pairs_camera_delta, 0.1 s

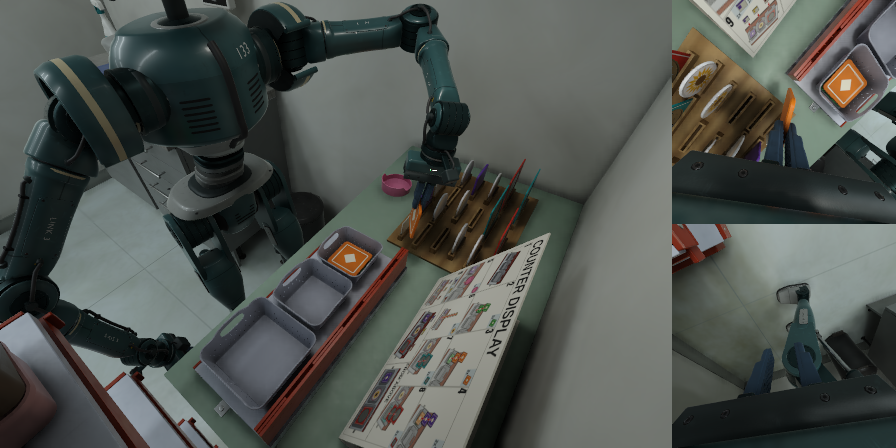R -415 386 965, 26 39 88, -72 -54 45, 30. L 195 -49 771, -11 74 66, -98 -17 3, 5. Base. Camera 1509, -3 -70 -71

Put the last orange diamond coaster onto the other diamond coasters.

R: position x=+0 y=+0 z=+0 | L: position x=-25 y=+1 z=-8 rotation rx=-1.1 ry=-8.5 rz=-3.6 grip=-5
